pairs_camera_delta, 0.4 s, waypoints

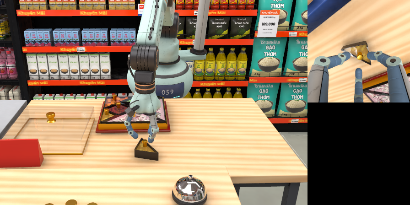R -26 101 1060, 0 92 40, -52 -34 78, 45, tips 0 -30 146, 27 15 146, -26 15 146. Base. Camera 1414, 0 -92 -40

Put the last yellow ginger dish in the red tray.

position x=-3 y=+18 z=+10 grip=-8 thumb thumb_x=+0 thumb_y=+6 thumb_z=+0 index index_x=-4 index_y=-3 index_z=+0 middle middle_x=+6 middle_y=-3 middle_z=+0
